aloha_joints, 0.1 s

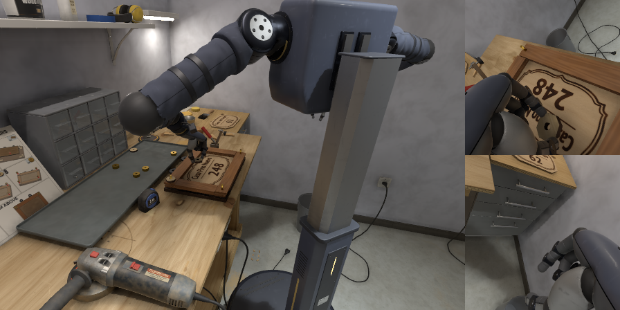R joints 39 85 -74 105 56 -23 28, 453 -430 163, 0 0 -100, 98 19 0, 18, tips 15 24 125, 15 69 126, 6 44 74, -9 40 66, -21 39 60. L joints -28 61 -3 117 83 -51 -59, 307 295 121, 0 0 -100, -35 94 0, 17, tips 15 -25 124, 15 -69 125, 7 -45 63, -10 -42 56, -22 -41 51. Torso joints 941. Base. Camera -552 576 586, 80 -40 -45, -43 -90 4
[-0.485, 1.066, -0.061, 2.043, 1.441, -0.891, -1.023, 0.18, 0.015, -0.025, 0.124, 0.015, -0.069, 0.125, 0.007, -0.045, 0.063, -0.010, -0.042, 0.056, -0.022, -0.041, 0.051, 0.687, 1.477, -1.289, 1.827, 0.985, -0.400, 0.482, 0.18, 0.015, 0.024, 0.125, 0.015, 0.069, 0.126, 0.006, 0.044, 0.074, -0.009, 0.040, 0.066, -0.021, 0.039, 0.060, 0.941, 0.000, 0.000, 0.000]

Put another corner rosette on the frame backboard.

[-0.636, 1.085, -0.038, 2.145, 1.398, -0.843, -1.066, 0.02, 0.016, -0.036, 0.122, 0.016, -0.059, 0.123, 0.007, -0.045, 0.062, -0.011, -0.043, 0.056, -0.021, -0.041, 0.052, 0.686, 1.478, -1.289, 1.827, 0.984, -0.400, 0.483, 0.18, 0.015, 0.025, 0.125, 0.015, 0.069, 0.126, 0.006, 0.044, 0.075, -0.010, 0.040, 0.066, -0.021, 0.039, 0.059, 0.941, 0.000, 0.000, 0.000]
